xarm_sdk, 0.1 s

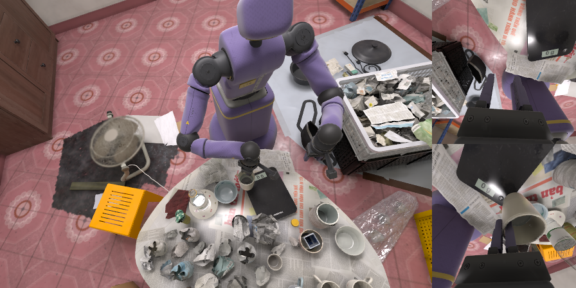R 395 -127 158, 3 -2 -100, 69 -73 4, 4. L 448 102 204, -1 0 -100, -34 -94 0, 34. Camera 649 -246 944, -48 4 -88, 33 93 -13
right.set_servo_cartesian([395.1, -126.6, 157.9, 178.0, -0.5, 43.3])
right.set_gripper_position(54)
left.set_servo_cartesian([447.5, 102.0, 203.7, 179.8, 0.2, -19.9])
left.set_gripper_position(421)

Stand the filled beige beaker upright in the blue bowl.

right.set_servo_cartesian([388.5, -173.2, 157.0, 177.9, 0.0, 39.3])
right.set_gripper_position(0)
left.set_servo_cartesian([447.4, 101.9, 203.9, 179.9, 0.2, -19.9])
